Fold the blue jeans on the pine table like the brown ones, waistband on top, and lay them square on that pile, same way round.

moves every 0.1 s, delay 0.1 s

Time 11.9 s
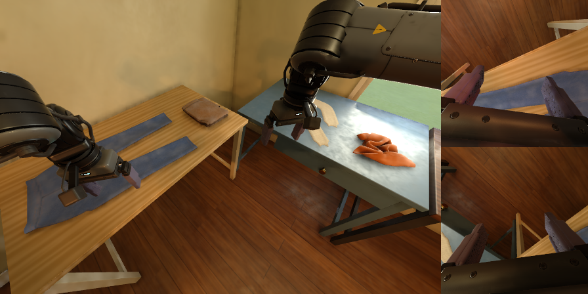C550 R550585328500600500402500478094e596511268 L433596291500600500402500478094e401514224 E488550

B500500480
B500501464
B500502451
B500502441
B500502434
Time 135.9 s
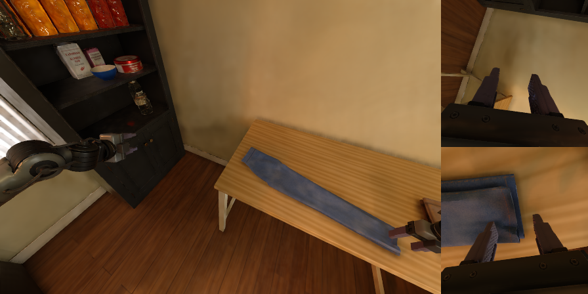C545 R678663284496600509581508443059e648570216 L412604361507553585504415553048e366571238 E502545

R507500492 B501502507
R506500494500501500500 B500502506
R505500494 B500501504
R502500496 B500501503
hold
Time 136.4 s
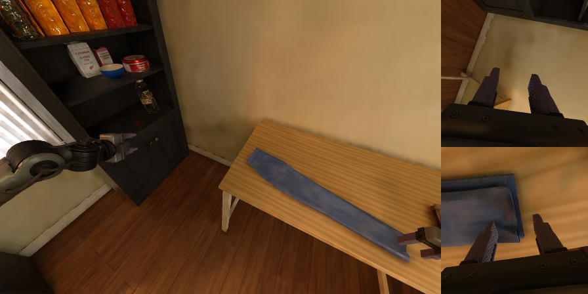C545 R681663279496600508580508441059e648570213 L412604360507553584504415553048e367571238 E502545

hold
hold
R500500499
hold
hold
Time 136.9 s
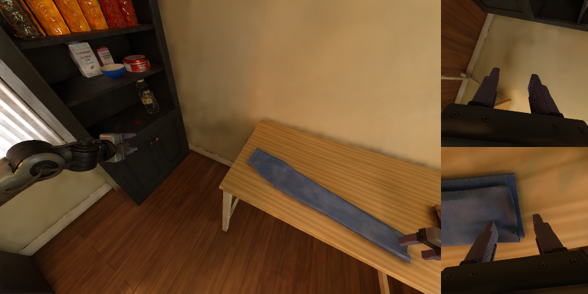C545 R681663279496600509580508441059e649571213 L412604360507553585504415553048e367571238 E502545

hold
E492502
E468506
E435512
E405517
E388521
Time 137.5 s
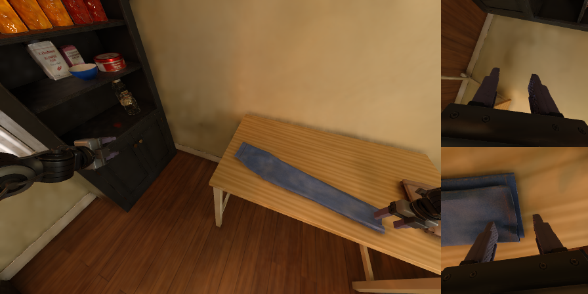C547 R665662318495600508591508460059e648570246 L385603337488553584492415552048e368570208 E489547

E391520
E413516
E447510
hold
hold
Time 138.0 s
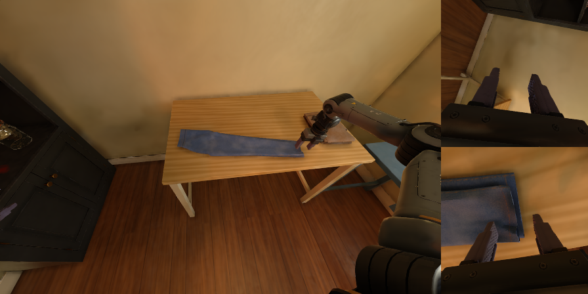C552 R614660378492600505600508502059e628568305 L350602279454553571471415544048e388568154 E465552

hold
hold
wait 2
R499503502501500500500
R497506505502500500500
R495508507503500500500
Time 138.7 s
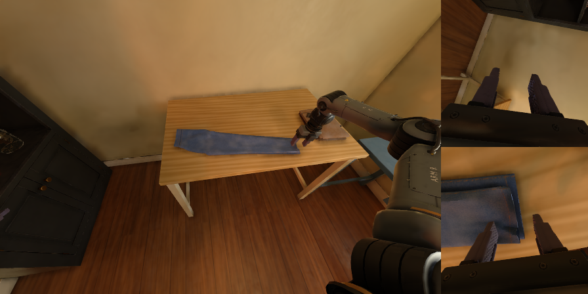C552 R612661380492599506600508503059e627568306 L350602277453553571471415544048e389568153 E464552

R495510508503500499500e497506503
R496512507503500499500
R497512504
R499510502501500500500
R500508501
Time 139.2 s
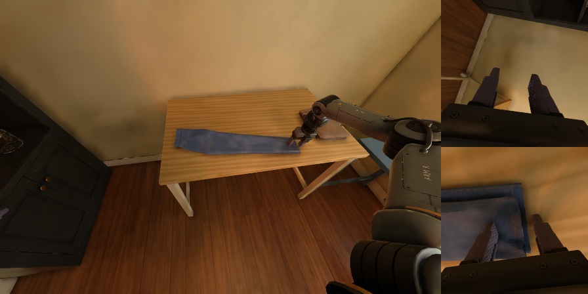C552 R610667383493599510600507503059e625569308 L350601277453553571471415544048e389568153 E464552

hold
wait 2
R499501500500500500494
R498501500
R497501500
R497501500500500500494
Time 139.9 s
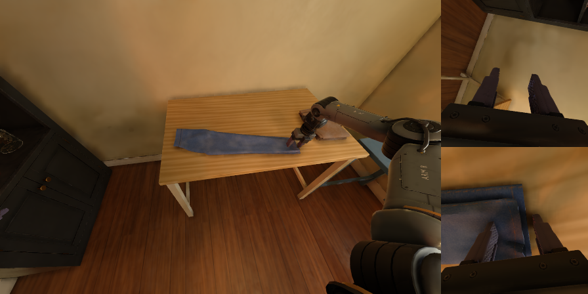C552 R609667383492599510600507503053e625570308 L350601277453553571471415544048e389568153 E464552

R498501500
R498501499500500499494
R497501499
R498501500500500500494
R498501500
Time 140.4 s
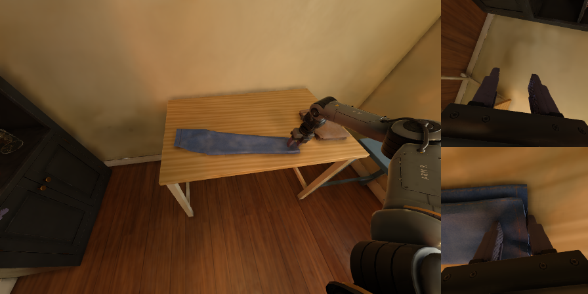C552 R608667383493599510600507503037e625570308 L350601277453553571471415544048e389568153 E464552

R497502499500500500494
hold
R497502499500500500494
R496502499
R496502499500500500494
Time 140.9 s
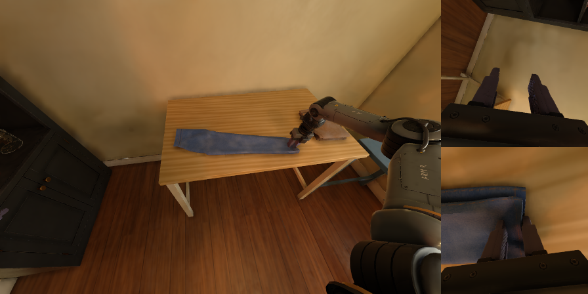C552 R606667383492599510600507503026e624570308 L350601277453553571470415544048e389568153 E464552

R496501500
R497502499500500499494
R496502499
R496502499500500500494
hold
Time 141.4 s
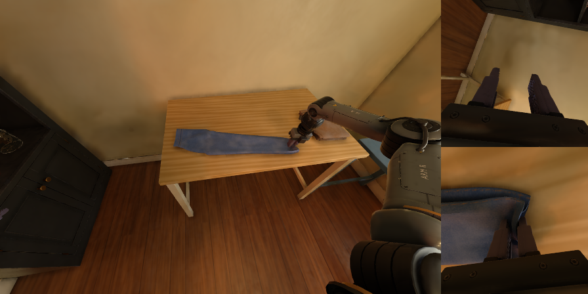C552 R605667383493599510600507503011e624569308 L350601277453553571470415544048e389568153 E464552

R499502499500500500497
hold
R499502499500500500497
hold
hold
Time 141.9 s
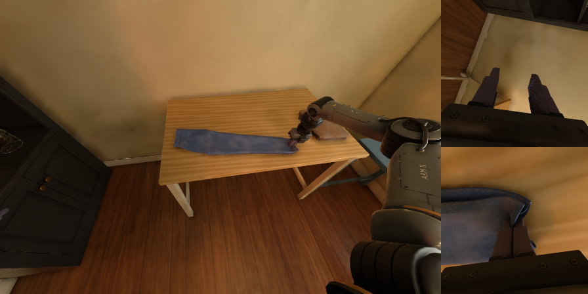C552 R605667383493599510600507503006e624569308 L350601277453553571470415544048e389568153 E464552

hold
R498497498500500501500
R498492497
R498486498501500501500
R497481500
R495480500501500500500
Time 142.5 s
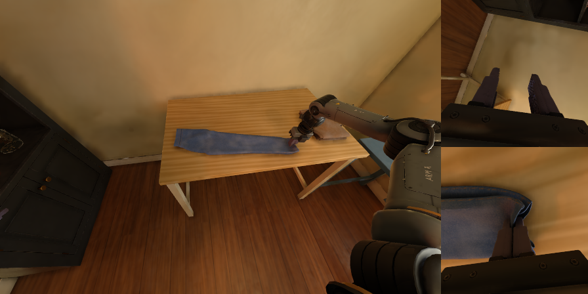C552 R604662382492599511600508503006e627569306 L350601277453553571471415544048e389568153 E464552

R494480500501500500500
R493481499501500500500
R492481500
R490482500501500499500
R489483500501500497500
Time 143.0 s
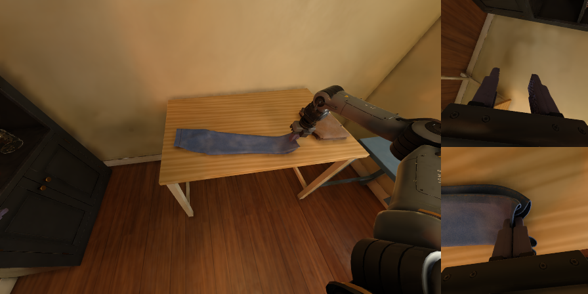C552 R600651382492599513600507503006e629567305 L350601277453553571471415544048e389568153 E464552

R491487499501500497500
R493491500501500498500
R497496500500500498500
hold
hold
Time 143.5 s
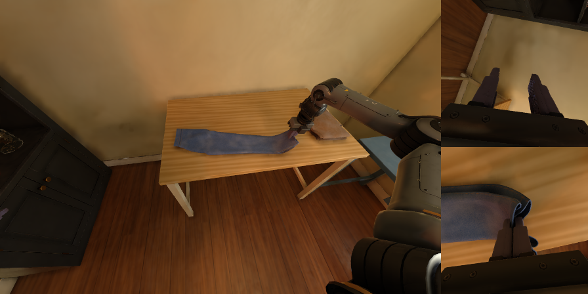C552 R597646382497599515600503504006e628566306 L350601277453553571471415544048e389568153 E464552

hold
R496495500500500499500
R491490500501500497500
R485486500501500496500
R482484499501500495500
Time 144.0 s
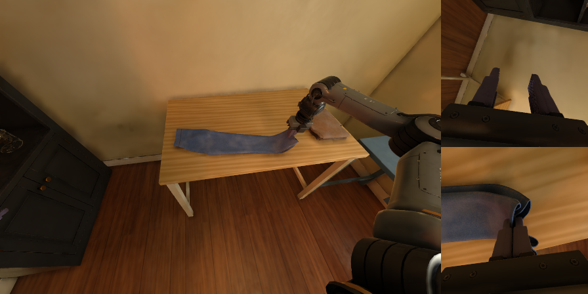C552 R594644382499599516600500503006e626565307 L350601277453553571471415544048e389568153 E464552

R479483499501500494500
R478485499501500494500
R477486500502500494500
R476488500502500494500e481482511
R475490499501500494500e479480511
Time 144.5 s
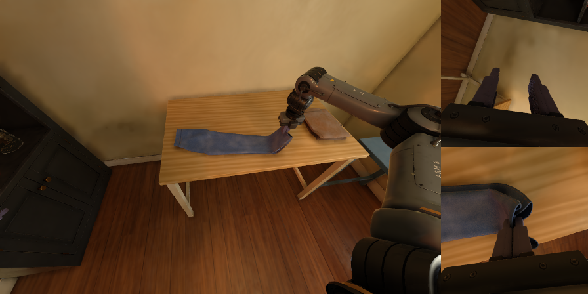C552 R582635381510598518599489503006e618559312 L350601277453553571471415544048e389567153 E464552

R475491499501500494500e477482511
R476493499501500494500e476484510
R475494499501499495500e476485509
R474496499501499495500e472486510
R473497499501500494500e469488510
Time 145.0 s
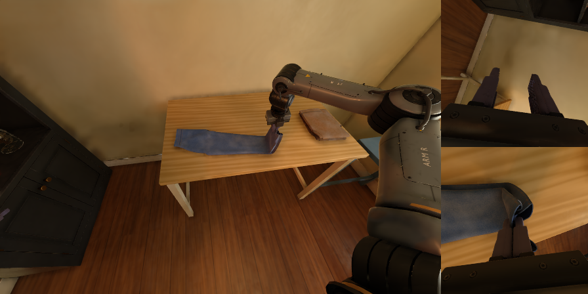C552 R569632380520596521598479504006e604551318 L350602277453553571471415544048e389568153 E464552

R473499499501500494500e467491510
R474501499500500495500e465491509
R474502500500500495500e465492507
R474504499500500494500e462496507
R474506499500500494500e462497505
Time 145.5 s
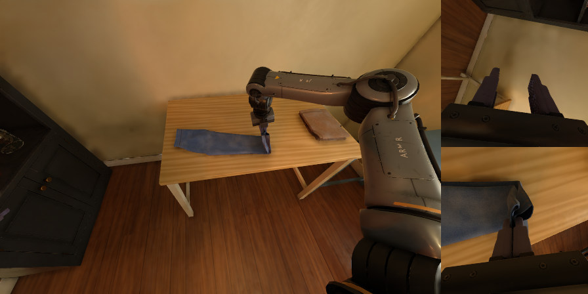C552 R554632380530593522595468503006e585546322 L350602277453553571471415544048e389568153 E464552

R475507499500500494500e462500504
R476508499500500494500e462503503
R476511499500500494500e461505501
R477512499501500494500e461508500
R478514499500500494500e461510498
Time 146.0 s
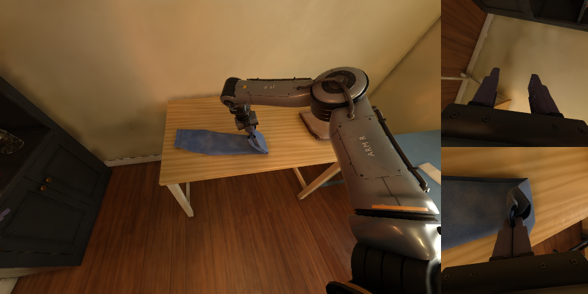C552 R540637379541589522591458503006e563549323 L350602277453553571471415544048e389568153 E464552

R480516500500500494500e460513497
R481517500500500494500e461518496
R482519499501500493500e462520493
R484520499501499493500e462524492
R486521500500499493500e462527489
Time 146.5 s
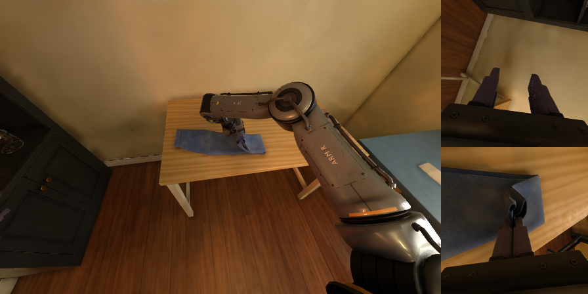C552 R530647379551583523585447503006e542559320 L350602277453553571471415544048e389568153 E464552

R489523500500500494500e464530487
R491524500501500495500
R493525499501500495500
R497520499500500497500
R498514500
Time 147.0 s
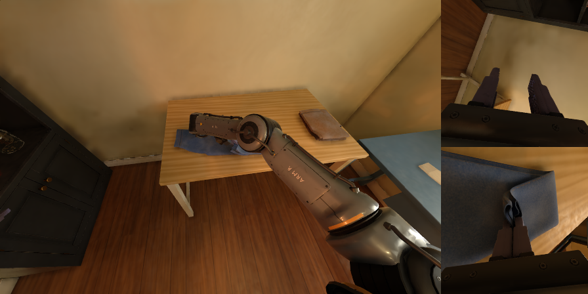C552 R524660378559577523579439503006e527576313 L350602277453553571471415544048e389568153 E464552

R500507502
hold
hold
hold
hold
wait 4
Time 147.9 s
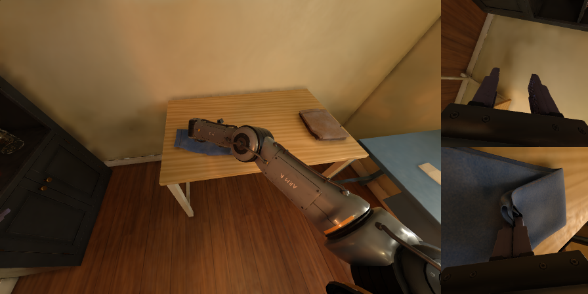C552 R524663379559577523579439503006e526578313 L350602277453553571471415544048e389568153 E464552

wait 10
R500503500
R499506500500500500510
R499505499
hold
hold
R501500500500500500506
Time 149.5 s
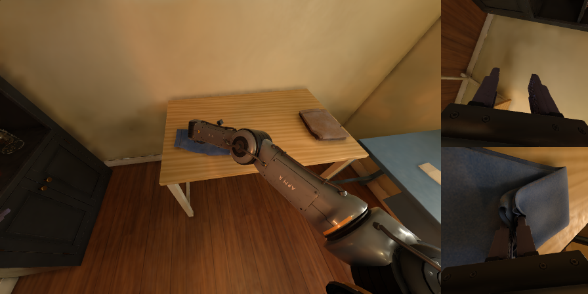C552 R524664379559577523579439503016e525580312 L350602277453553571471415544048e389568153 E464552

R500499500
R499498500
R494496499502498501500
R489494498505496501503
R487492498506496502500
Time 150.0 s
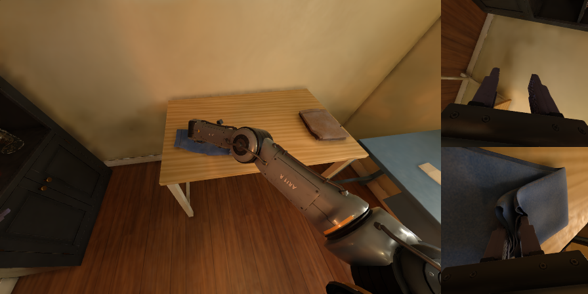C552 R522663378558577526579439503025e527576313 L350602277453553571471415544048e389568153 E464552

R487491497505497503500
R488490497504497503500
R489490496504497503503
R492488493504496505500
R495483490503496508504
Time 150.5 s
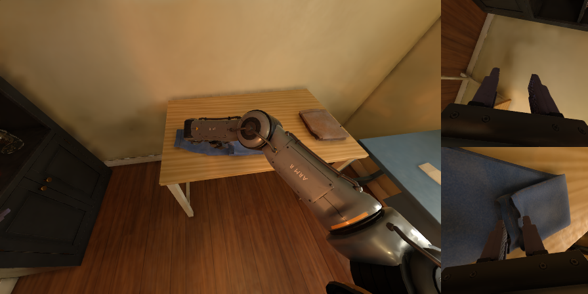C552 R516658376552577537582443503028e532564317 L350602277453553571471415544048e389568153 E464552

R499476487504495511500
R505471486505494514508
R515470488506494515500
R525470492506495515507
R528471494506495515500
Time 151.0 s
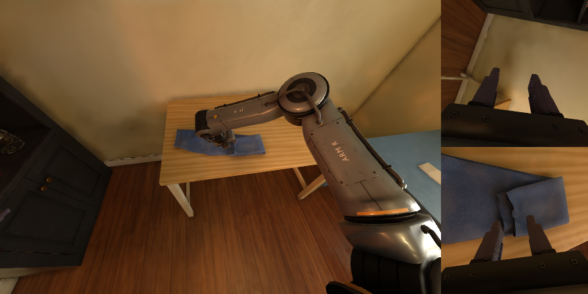C552 R519643370528583549593464507046e563545322 L350602277453553571471415544048e389568153 E464552

R529472495506495514506
R533477494504496512500
R536482493502497510505
R539487493501498507500e570517482
R541490492500499506505e567528478
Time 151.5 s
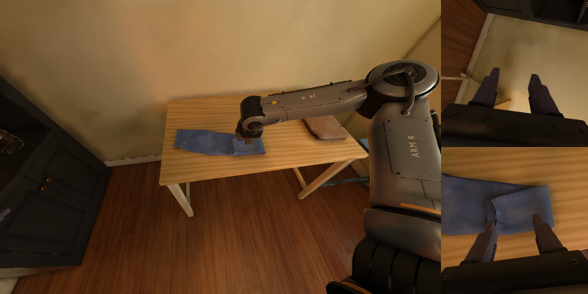C552 R537630367505582557598486513058e604545316 L350602277453553571471415544048e389568153 E464552

R541491492499499505500e563535474
R541491492499499505505e559542469
R542492493499499505500
R540493493499499505500
R532494494499499504500
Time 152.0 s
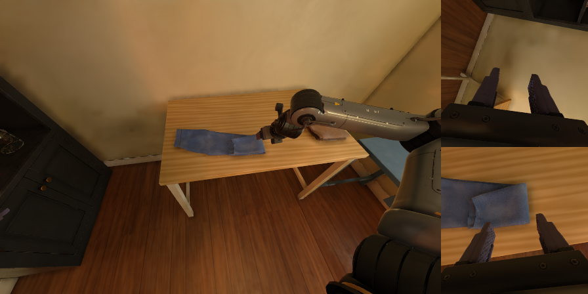C552 R560624363494583556599496515068e634568299 L350601277453553571471415544048e389568153 E464552

R522496496500500503500e518521479
R511497499
R504500500500500500503
hold
R500500500
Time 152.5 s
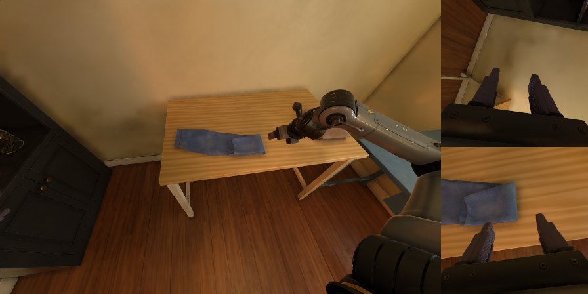C552 R568623361491583555599500516068e640574293 L350602277453553571471415544048e389568153 E464552

hold
hold
hold
B500499496
B499495486
B497490471
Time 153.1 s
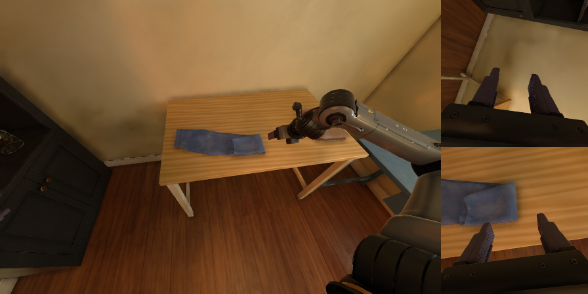C552 R568623361491583555599500516071e641574292 L350602277453553571471415544048e389568154 E464552

B496486456
B494482444
B493479436
B493477431
B493477430
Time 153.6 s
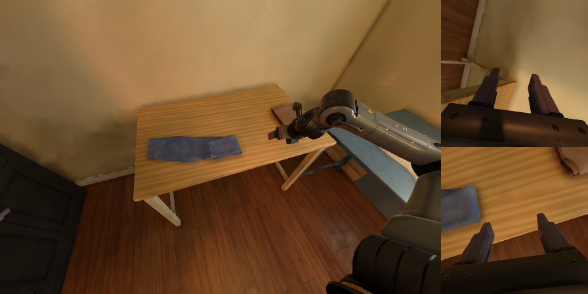C552 R568623361491583555599500516071e644574290 L350602277453553571471415544048e389568157 E464552

B493478432
B494480438
B495483447
B496487459
B497492474
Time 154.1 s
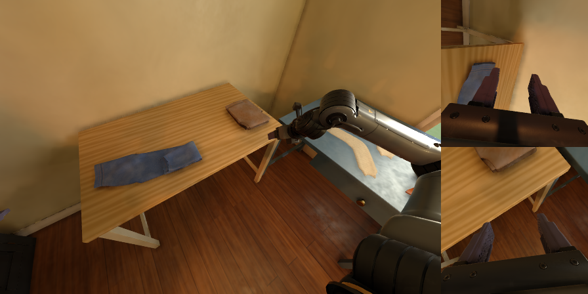C552 R568623361491583556599500516071e641574291 L350602277453553571470415544048e389568155 E464552

B499497488
B500498491
B501495482
B502491467
B503488453
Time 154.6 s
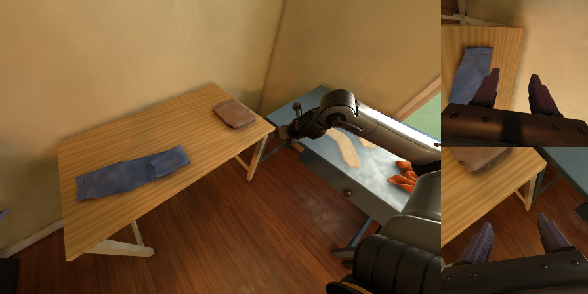C552 R568623361491583555599500516071e642574292 L349602277453553571471415544048e389568156 E464552

B504485442
B504483434
B503482429
B503482429
B503483431
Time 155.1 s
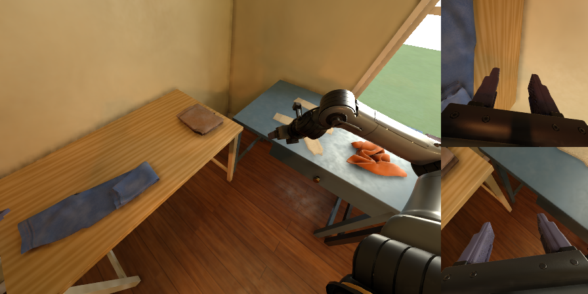C552 R568623361491583556599500516071e643574290 L350602277453553571471415544048e389568157 E464552

B503484436
B503486445
B503489456
B502492469
B501496483
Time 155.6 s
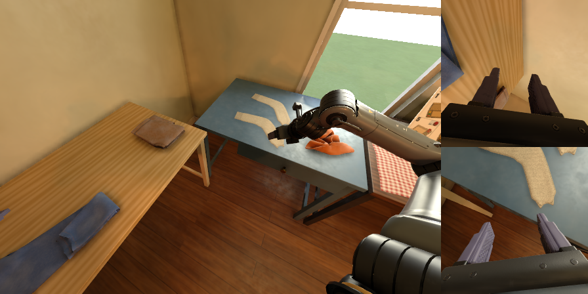C552 R568623361491583556599500516071e641574292 L350602277453553571470415544048e389568154 E464552

B500499492
B500500489
B500500477
B501501463
B501501451
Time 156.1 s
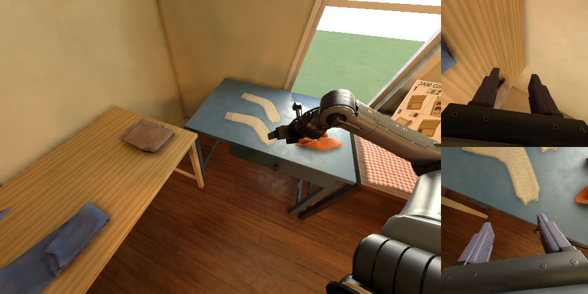C552 R568623361491583555599500516071e641574291 L350602277453553571471415544048e388568155 E464552

B501501442
B500500435
B500500430
B501501426
B501501425
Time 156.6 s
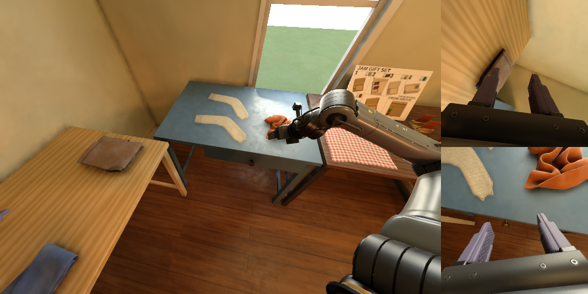C552 R568623361491583555599500516071e642574289 L350602277453553571470415544048e388568157 E464552

B501501426
B501501430
B501501436
B501501444
B500501454
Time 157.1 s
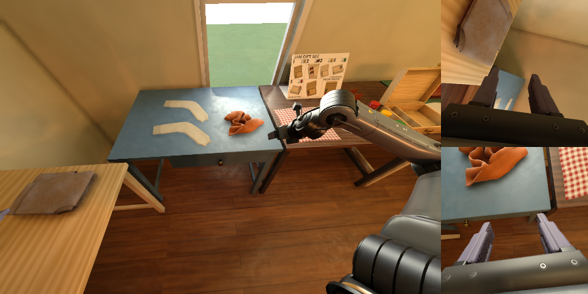C552 R568623361491583555599500516071e641574290 L350602277453553571470415544048e388568156 E464552

B500500465
B500500477
B500500489
hold
hold
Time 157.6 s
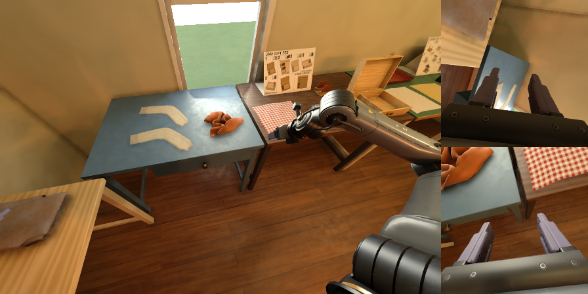C552 R568623361491583556599500516071e640574293 L350602277453553571470415544048e389568153 E464552

hold
hold
hold
R500504500e500504500 L500504500e500504500
R500512500e500512500 L500511500e500512500
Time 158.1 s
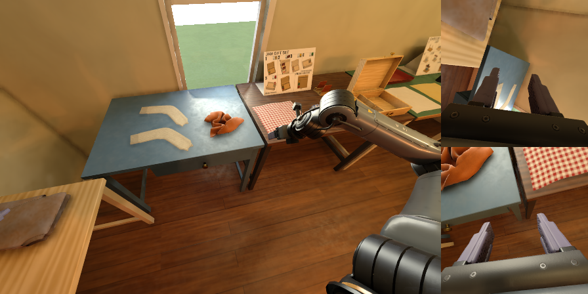C552 R568623361491583556599500516071e640574293 L350602277453553571471415544048e389568153 E464552

R500518500e500519500 L500518500e500518500
R500519500e500520500 L500519500e500519500
R500514500e500515500 L500515500e500516500
R500507500e500508500 L500507500
hold
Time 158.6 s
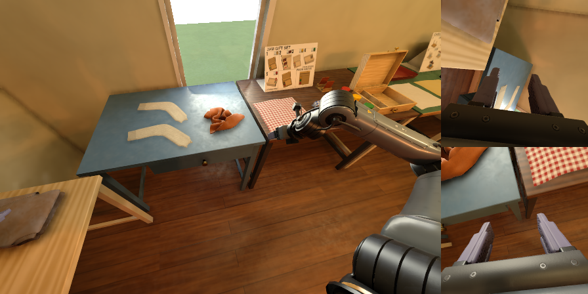C552 R568623361491583555599500516071e639574293 L350602277453553571470415544048e389568153 E464552

hold
R500501500
hold
E501500
E510500
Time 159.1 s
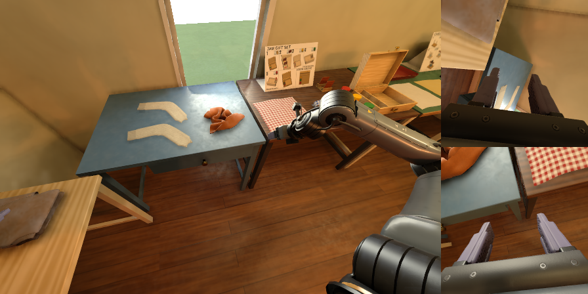C552 R568623361491583555599500516071e640574293 L350602277453553571471415544048e389568153 E464552

E530500
E557500
E586500
E612500
E635500
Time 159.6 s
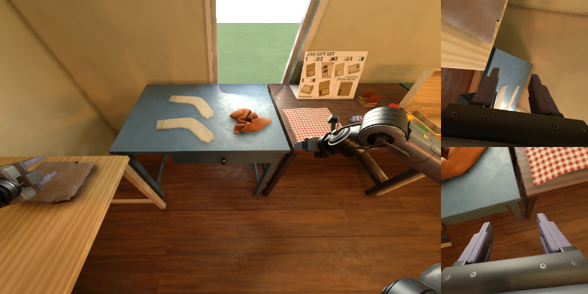C552 R608623333509583555599500483071e653574245 L374602325479553582487415551048e371568195 E483552

E652500
E663500
E668500
E667500
E659500
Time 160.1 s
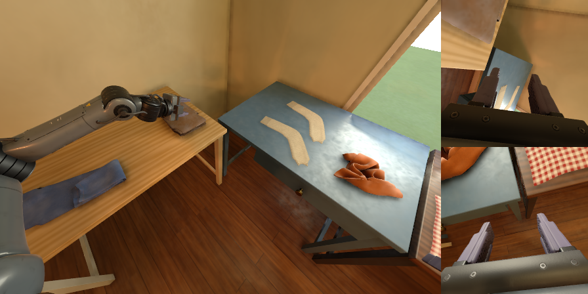C552 R651623216549583528550500413071e612574125 L495602391550553569531415543048e392568310 E533552

E645500
E625500
E600500
E571500
E541500
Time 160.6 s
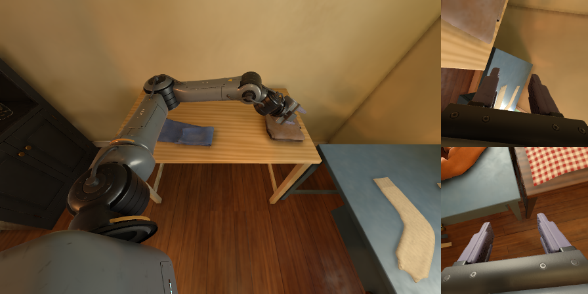C552 R612623129556583492486500401071e526574081 L596602363581553524551415515048e465568362 E571552

hold
hold
hold
hold
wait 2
L490502506500500501503
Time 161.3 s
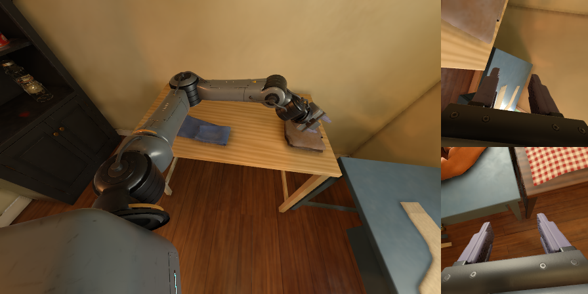C552 R605623122555583489480500402071e516574080 L605602356583553518552415512048e474568364 E575552

L477503512500501503504
L465505519501502505500
L459506523501502506500
L456507524501502506500
L455507524501503506500
